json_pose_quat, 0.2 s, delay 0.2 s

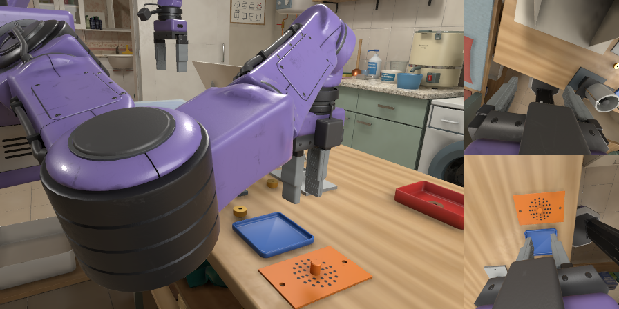R 337 -436 121, 0 1 -100, -99 14 0, 36. L 490 146 259, 0 0 -100, 0 -100 0, 94. Base. Camera -65 -711 328, 65 70 -31, 74 -68 2
{"right": {"position": [0.337, -0.436, 0.121], "rotation": [0.002, -0.655, 0.755, 0.002], "gripper": 0.036}, "left": {"position": [0.490, 0.146, 0.259], "rotation": [0.000, 1.000, 0.000, 0.000], "gripper": 0.094}, "base": [0.000, 0.000, 0.000]}

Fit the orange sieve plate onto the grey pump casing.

{"right": {"position": [0.327, -0.478, 0.069], "rotation": [0.001, -0.615, 0.789, -0.002]}, "left": {"position": [0.490, 0.145, 0.259]}}
